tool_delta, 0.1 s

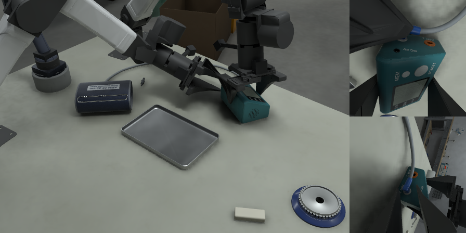R 104 533 812, 86 40 -30, 46 -87 18, 29. L 156 529 748, 9 97 -22, 95 -2 32, 74. Camera 564, -2 62 79, 100 3 0

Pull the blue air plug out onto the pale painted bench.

R498497510501500500500 L500500500500500500493
